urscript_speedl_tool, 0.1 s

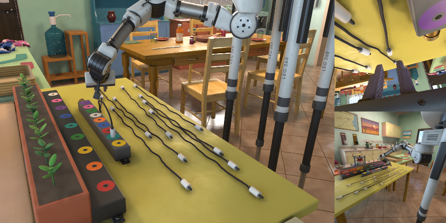R -277 361 1114, -20 65 73, -96 0 -27, 23. Base. Camera 434, 0 38 92, 100 -1 0

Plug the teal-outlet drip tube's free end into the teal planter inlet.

speedl(in_tool([-0.005, 0.008, 0.015, 0.00, 0.00, 0.00]), a=5)
rq_move(201)
set_base([0.000, 0.000, 0.00])
